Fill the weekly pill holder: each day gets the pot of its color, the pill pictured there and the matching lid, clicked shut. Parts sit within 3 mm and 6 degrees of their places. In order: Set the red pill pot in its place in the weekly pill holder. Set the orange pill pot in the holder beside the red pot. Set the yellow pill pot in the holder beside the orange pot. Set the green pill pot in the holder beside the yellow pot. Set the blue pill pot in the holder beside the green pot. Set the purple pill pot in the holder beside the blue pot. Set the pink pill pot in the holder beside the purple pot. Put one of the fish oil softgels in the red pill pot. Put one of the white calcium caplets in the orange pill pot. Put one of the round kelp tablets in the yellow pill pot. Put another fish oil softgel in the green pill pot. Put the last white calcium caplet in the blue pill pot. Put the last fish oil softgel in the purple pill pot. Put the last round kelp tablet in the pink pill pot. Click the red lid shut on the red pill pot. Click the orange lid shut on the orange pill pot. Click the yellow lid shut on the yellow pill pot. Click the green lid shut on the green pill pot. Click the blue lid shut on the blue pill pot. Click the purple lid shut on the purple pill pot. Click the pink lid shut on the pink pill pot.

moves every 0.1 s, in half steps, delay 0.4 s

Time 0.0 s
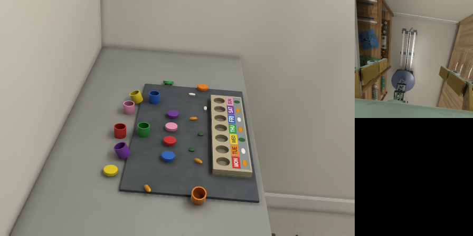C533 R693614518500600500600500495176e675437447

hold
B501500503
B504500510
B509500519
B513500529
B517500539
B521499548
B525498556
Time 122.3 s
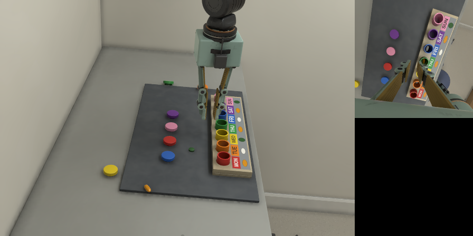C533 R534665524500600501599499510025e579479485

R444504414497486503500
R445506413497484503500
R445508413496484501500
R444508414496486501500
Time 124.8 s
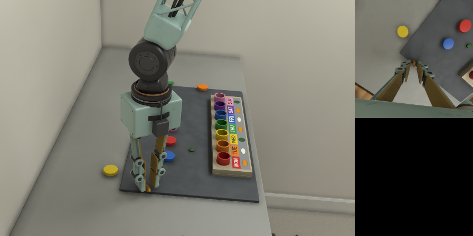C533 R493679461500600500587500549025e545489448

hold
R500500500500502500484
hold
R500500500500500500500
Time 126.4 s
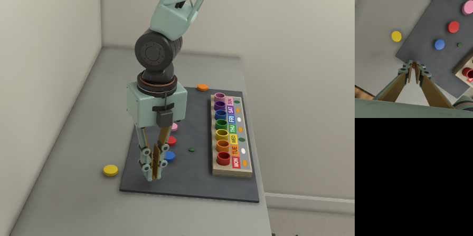C533 R497674467499600500591501542010e550486450

R550488592501514497500
R550490592503514497500
R550490592503514497500
R550494592503514497500
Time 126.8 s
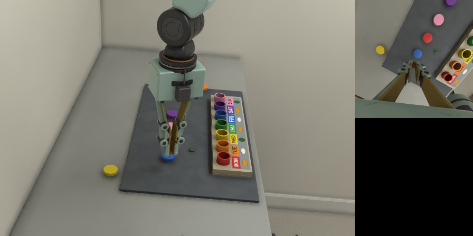C533 R508669487499600499594502533010e560482462

R553494594504512499500
R550494592504512499500
R550496592503514497500
R550500592503514497500
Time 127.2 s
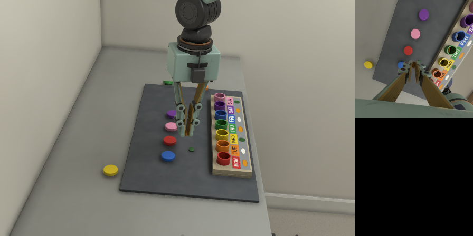C533 R519667506499600498597501523010e568480474

R551502594503514497500
R551502594503512497500
R550504592506512498500
R550508591506514498500
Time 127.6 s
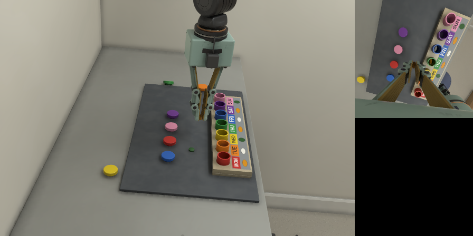C533 R530666526499600498599501513010e576481485

R547514583503514497500
R534518564503512497500
R519520536504508499500
R507518512
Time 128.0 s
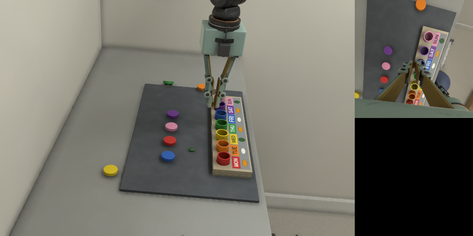C533 R541666546499600498600501503010e584483496

R501514504504502499500
R498508501
hold
hold
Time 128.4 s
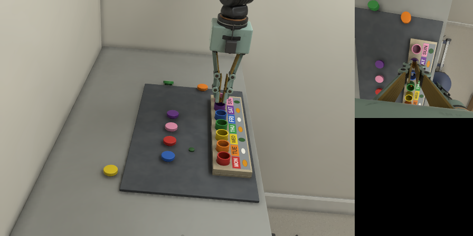C533 R547670557499600498600501495010e587487506

hold
R500502500
R500504500500500500507
hold
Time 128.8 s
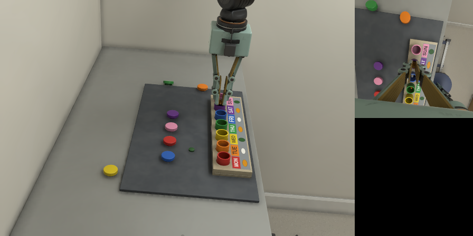C533 R547671558499600499600501495010e586488506

hold
hold
R500498500
R498486494
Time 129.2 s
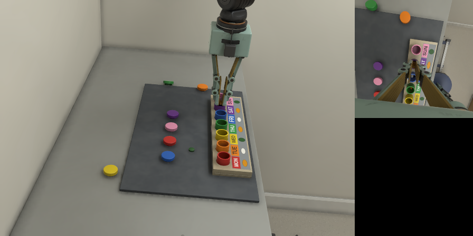C533 R547672558499600499600500495012e586488507

R493472486502500499513
R481470460
R470478434
R465488419
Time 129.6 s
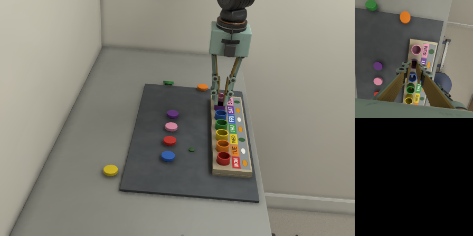C533 R547671557499600499600500495018e586488507

R462494418
R463502420
R463504420
R464506417
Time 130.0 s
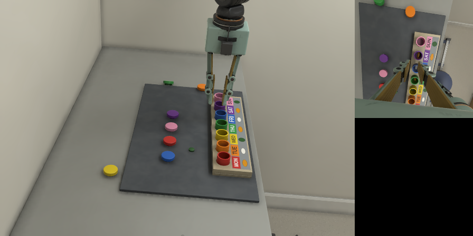C533 R542666547500600501600500495031e585483499

R462510418
R465514419
R463520422
R467530425
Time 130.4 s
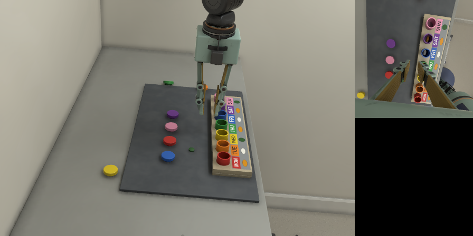C533 R535666532500600502600500495031e580480488

R469536432
R481534458
R494528483
R499520498
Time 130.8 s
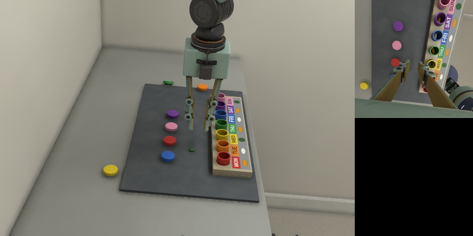C533 R527668515500600502600500495031e572480479

R500512500496500501500
R500504500
R500502500
hold
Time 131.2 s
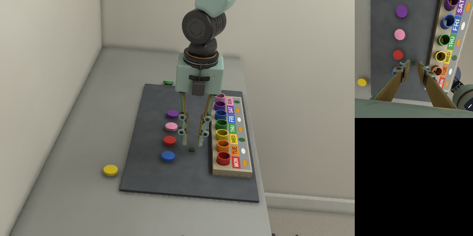C533 R523676505500600501600500495031e565484477

hold
R500506500
R502512499
R500516500
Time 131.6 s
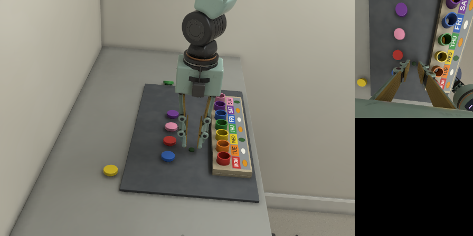C533 R523677505500600500600500495031e564485478

R500516500
R500516500
R500514500
R500508500
hold
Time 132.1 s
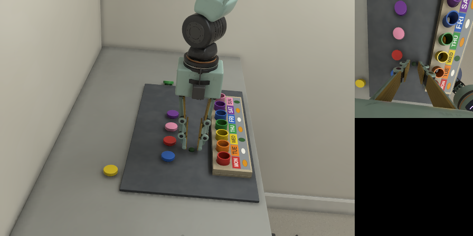C533 R523679505500600500600500495031e563486479

hold
R500498500500500500482
hold
R500500500
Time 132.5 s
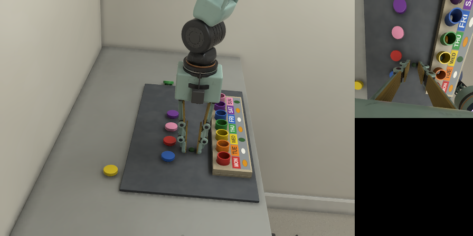C533 R523682505500600500600500495031e561488480

hold
hold
hold
R500498500500500500496
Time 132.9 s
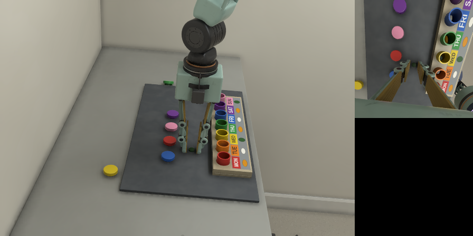C533 R523682505500600500600500495023e561488480

R501482502
R503466508
R513454531
R522454560
R531460580
R533470586
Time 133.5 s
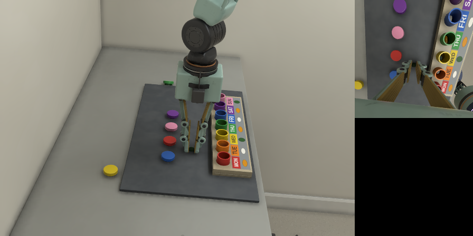C533 R523681505500600500600500495016e562487480

R534480588
R533482590
R535488592
R536490593
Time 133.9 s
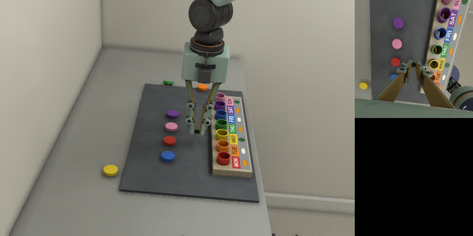C533 R527671516499600499600501495016e572482483

R535494592
R534496590
R533500592
R533504592
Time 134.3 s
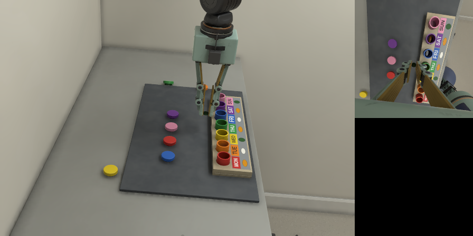C533 R534667535499600498600501495016e580482492

R532510588
R530518576
R520520550
R509522524
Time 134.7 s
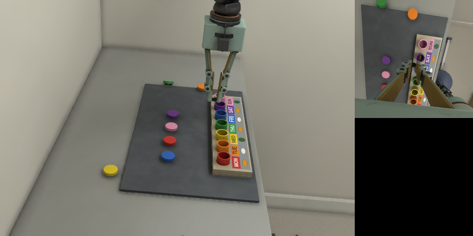C533 R542665555499600498600501495016e586485502

R500518506
R498512501
hold
R500502500
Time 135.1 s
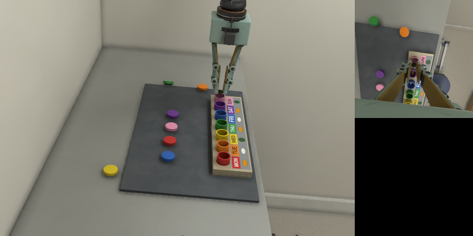C533 R548668570499600498600500495016e589490512

hold
hold
R500502500
R500504500500500500510
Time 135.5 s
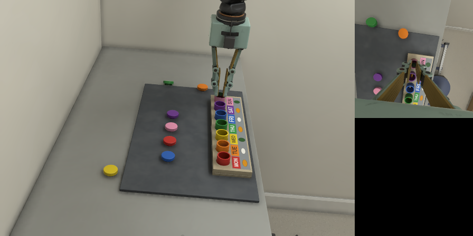C533 R548671571500600500600500495016e588491513

R500504500500500500507
hold
hold
R499498498
R496486495
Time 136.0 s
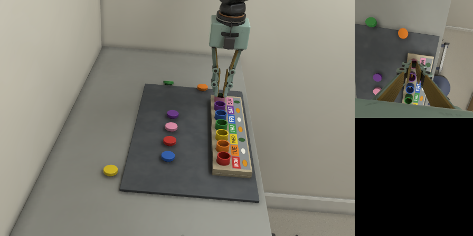C533 R548671571500600500600500495021e588492513

R489474487500500500529
R473470461
R456478437
R447486423
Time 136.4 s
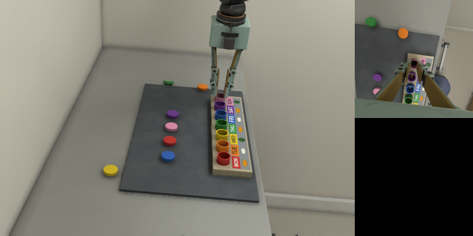C533 R548671571500600500600500495023e588492513

R446492422
R446496422
R444502422
R444504422
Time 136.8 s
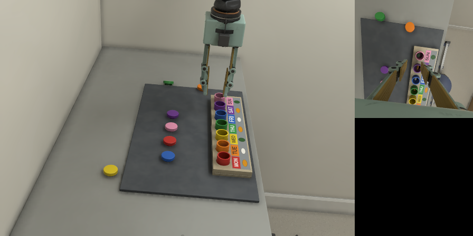C533 R541666562500600500600500495052e586488506

R446504422
R446506422
R446510422
R447514423
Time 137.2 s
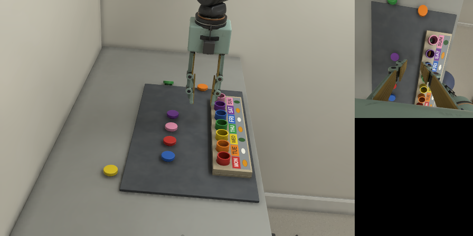C533 R531665547501600501600500495052e579485496

R448516425
R449524429
R455532435
R472532459
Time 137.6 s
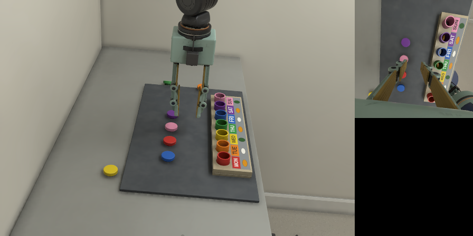C533 R518667528501600501600499495052e570485487

R488526483
R499518498
R501512502
hold
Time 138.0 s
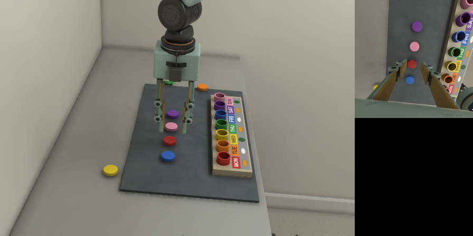C533 R508671515501600501600499495052e561487479

hold
hold
R500512500
R500522500
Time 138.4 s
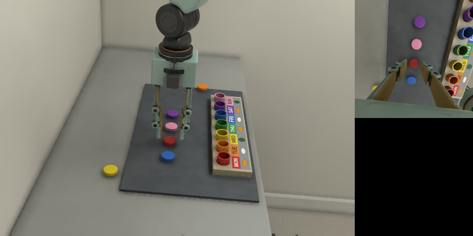C533 R507676513500600500600500495052e558490480

R500522500
R502514499
hold
R500504500
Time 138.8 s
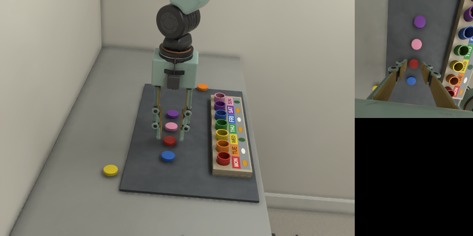C533 R507677513500600500600500495052e558490480

hold
R500500500500500500474
hold
hold
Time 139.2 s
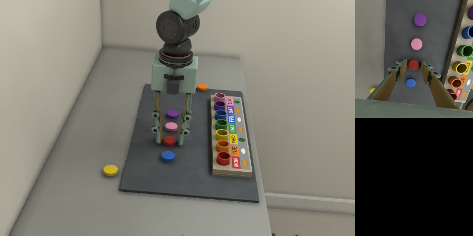C533 R507680513500600500600500495052e556493482

hold
hold
hold
R500492500
R500474500
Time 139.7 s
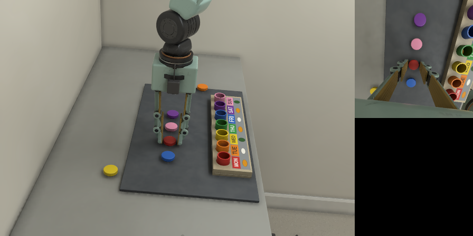C533 R507680513500600500600500495038e556493482

R512456491
R532446478
R553450464
R564458458
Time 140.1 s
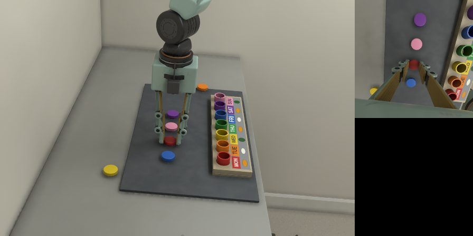C533 R507680513500600500600500495037e556492482

R568470454
R570478453
R572486453
R572490453
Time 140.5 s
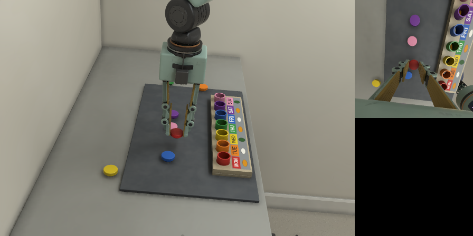C533 R511671510499600500600501495037e565483476

R572498451
R572508451
R557516463
R531520480
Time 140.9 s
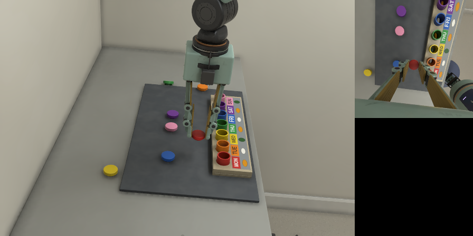C533 R526664500498600501600502495037e575475469

R508520493
R500516500
R500508500
hold
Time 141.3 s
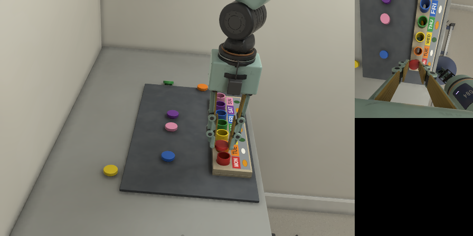C533 R543665488499600501600501495037e581471465

hold
hold
R501504502
R501506502
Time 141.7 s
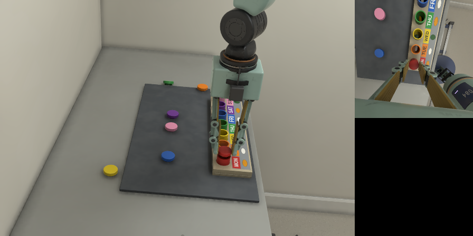C533 R544668488500600499600500495037e578473467

R500508500
R500508500
R500512500
R500514500
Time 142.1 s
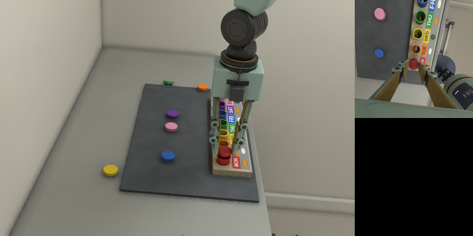C533 R544669488500600500600500495037e578473467

R500516500
R500520500
R500520500
hold
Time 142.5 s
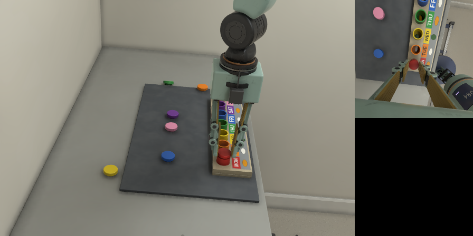C533 R544671488500600500600500495037e576474468

hold
R500510500500500500505
R500502500500500500513
R500502500
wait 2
R501496502
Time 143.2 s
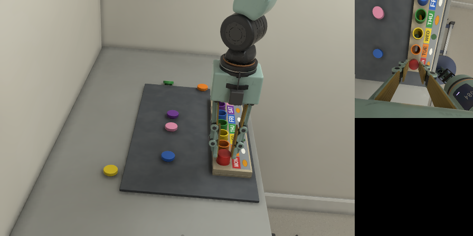C533 R544671488500600500600500495037e576474468

R499482504
R498470511
R496468542500500500503
R494478579
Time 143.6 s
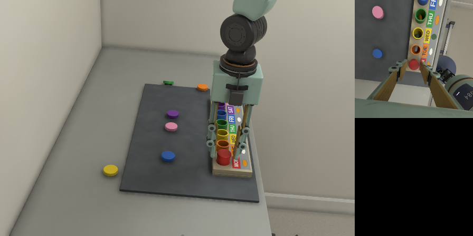C533 R544671488500600500600500495050e575475468

R494486600
R490492603
R491496605
R492500607
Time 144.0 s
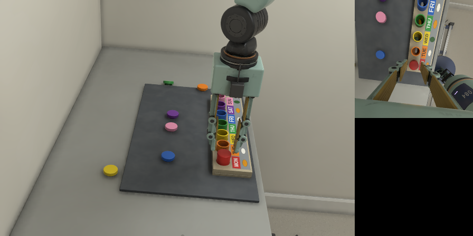C533 R543666491500600500600500495050e580472468

R492502607
R492502607
R492502607
R492504607
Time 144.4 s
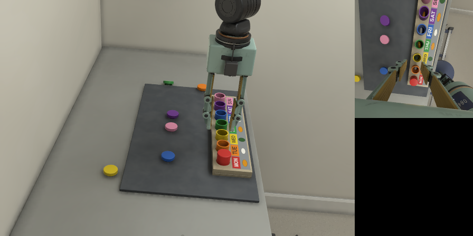C533 R542664513500600498600500495053e583475479

R492506607
R490508608
R491508605
R492510607
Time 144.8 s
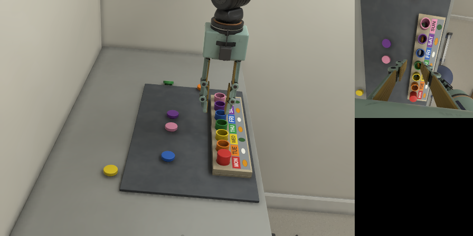C533 R541664533500600498600500495053e584480492

R492512607
R489514606
R489516606
R490520603
